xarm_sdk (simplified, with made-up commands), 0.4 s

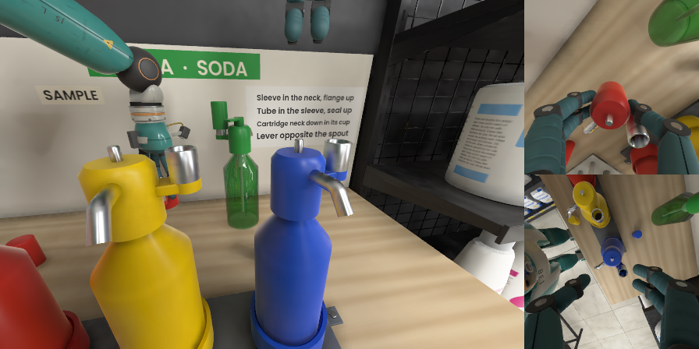R 367 -35 366, -1 1 -100, 98 -18 -1, 59, tips 0 -39 145, 12 38 147, -12 37 147. L 581 214 114, 0 0 -100, -60 -80 0, 41, tips 0 29 144, 12 -29 146, -12 -30 146. Base. Camera 201 -1 301, 93 -1 -37, -1 -100 0
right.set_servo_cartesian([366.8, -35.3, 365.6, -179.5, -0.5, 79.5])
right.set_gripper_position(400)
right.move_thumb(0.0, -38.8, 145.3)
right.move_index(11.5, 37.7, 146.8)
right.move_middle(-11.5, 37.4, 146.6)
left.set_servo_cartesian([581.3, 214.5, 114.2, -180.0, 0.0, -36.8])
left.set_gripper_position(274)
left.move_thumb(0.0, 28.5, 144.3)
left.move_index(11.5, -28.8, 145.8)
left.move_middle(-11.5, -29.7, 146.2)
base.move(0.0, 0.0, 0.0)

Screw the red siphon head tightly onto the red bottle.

right.set_servo_cartesian([366.8, -35.6, 365.9, -179.5, -0.5, 79.5])
right.set_gripper_position(402)
right.move_thumb(0.0, -38.8, 145.4)
right.move_index(11.5, 37.3, 146.6)
right.move_middle(-11.5, 37.8, 146.6)
left.set_servo_cartesian([561.0, 232.1, 204.0, -180.1, 0.2, -14.4])
left.set_gripper_position(174)
left.move_thumb(0.0, -0.5, 133.3)
left.move_index(11.5, -4.4, 138.2)
left.move_middle(-11.5, -3.8, 138.1)
base.move(0.1, -0.1, 0.0)
